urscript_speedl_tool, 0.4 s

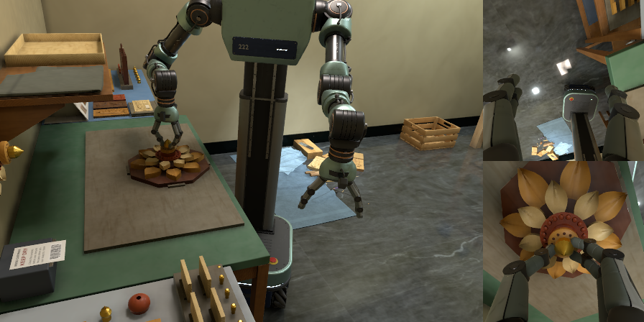R -242 606 1266, -1 100 0, 98 1 -18, 19, tips 0 -19 146, 12 19 146, -12 16 146. L 265 559 823, 0 100 0, -99 0 13, 126, tips 0 75 145, 12 -74 147, -12 -74 147. Base. Camera 720, 2 47 88, 100 -5 0

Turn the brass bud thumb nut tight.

speedl(in_tool([0.003, 0.000, -0.001, -0.01, -0.01, 2.19]), a=5) # right
rq_move(247) # right
set_thumb([0.000, 0.003, -0.001]) # right
set_index([0.000, 0.000, 0.000]) # right
set_middle([0.000, -0.004, -0.002]) # right
speedl(in_tool([0.000, 0.001, 0.000, 0.00, 0.00, 0.00]), a=5) # left
rq_move(0) # left
set_thumb([0.000, 0.000, 0.000]) # left
set_index([0.000, 0.000, 0.000]) # left
set_middle([0.000, 0.000, 0.000]) # left
set_base([0.000, 0.000, 0.000])
